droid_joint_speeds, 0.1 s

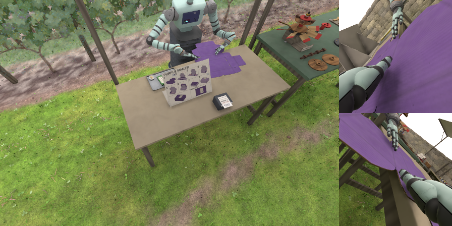R joints 38 59 -49 119 72 -40 3, 434 -106 760, 12 23 -97, 42 87 26, 19, tips 46 87 62, 23 117 85, 3 121 93. L joints 12 22 14 112 103 -107 -21, 431 245 761, 12 -23 -97, -42 87 -25, 19, tips 47 -87 63, 21 -117 86, 5 -122 93. Torso joints 178. Base. Camera 1732 -687 1964, -51 13 -85, 29 96 -3

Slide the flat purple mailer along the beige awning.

[0.27, 0.05, 0.19, 0.17, 0.07, -0.21, 0.48, 0.77, 0.000, 0.000, 0.000, -0.006, 0.014, -0.013, 0.005, 0.026, -0.022, 0.43, 0.44, 0.17, -0.28, 0.58, -0.11, 0.27, 0.78, 0.000, 0.000, 0.000, 0.008, -0.021, -0.024, -0.002, -0.036, -0.027, 0.003, 0.000, 0.000, 0.00]
